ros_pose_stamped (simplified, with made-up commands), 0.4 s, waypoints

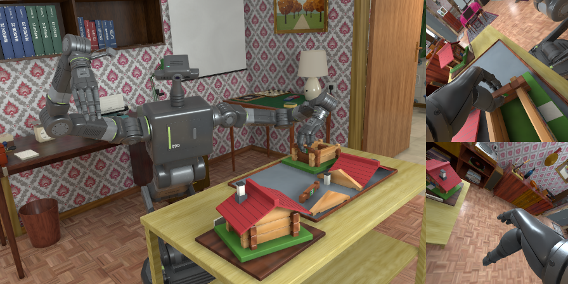R 432 -373 1208, 0 0 -100, 100 0 0, 96, tips 15 -12 123, 21 106 124, 4 106 125, -13 107 122, -28 104 102. L 333 483 893, -2 -3 -100, -22 98 -3, 14, tips 15 -30 124, 24 -59 126, 7 -60 125, -10 -43 56, -22 -42 51. Base. Camera 1613 -444 1445, -89 34 -31, 38 92 -7
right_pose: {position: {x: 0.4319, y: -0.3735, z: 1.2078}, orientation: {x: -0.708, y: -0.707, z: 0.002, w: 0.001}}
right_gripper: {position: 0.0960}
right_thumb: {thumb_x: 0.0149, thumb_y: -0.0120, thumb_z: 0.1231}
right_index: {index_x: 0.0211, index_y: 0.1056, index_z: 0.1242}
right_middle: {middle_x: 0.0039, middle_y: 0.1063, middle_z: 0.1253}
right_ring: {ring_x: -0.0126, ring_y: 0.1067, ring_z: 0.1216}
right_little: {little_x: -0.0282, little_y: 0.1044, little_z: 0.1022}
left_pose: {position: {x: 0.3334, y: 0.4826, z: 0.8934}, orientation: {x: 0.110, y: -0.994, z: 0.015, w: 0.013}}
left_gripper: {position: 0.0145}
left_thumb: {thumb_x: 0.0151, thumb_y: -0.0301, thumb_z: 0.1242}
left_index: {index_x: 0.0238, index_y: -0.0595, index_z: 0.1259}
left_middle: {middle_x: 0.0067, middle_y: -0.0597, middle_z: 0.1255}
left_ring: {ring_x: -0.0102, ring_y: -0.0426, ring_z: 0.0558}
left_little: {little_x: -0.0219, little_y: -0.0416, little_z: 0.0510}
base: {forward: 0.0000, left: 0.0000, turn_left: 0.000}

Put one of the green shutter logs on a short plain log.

right_pose: {position: {x: 0.4323, y: -0.3735, z: 1.2077}, orientation: {x: -0.707, y: -0.707, z: 0.000, w: 0.000}}
left_pose: {position: {x: 0.3334, y: 0.4824, z: 0.8934}, orientation: {x: 0.110, y: -0.994, z: 0.015, w: 0.014}}
left_gripper: {position: 0.0242}
left_thumb: {thumb_x: 0.0150, thumb_y: -0.0244, thumb_z: 0.1242}
left_index: {index_x: 0.0239, index_y: -0.0669, index_z: 0.1259}
left_middle: {middle_x: 0.0067, middle_y: -0.0667, middle_z: 0.1254}
left_ring: {ring_x: -0.0107, ring_y: -0.0421, ring_z: 0.0562}
left_little: {little_x: -0.0212, little_y: -0.0408, little_z: 0.0517}
base: {forward: 0.0001, left: -0.0002, turn_left: 0.000}
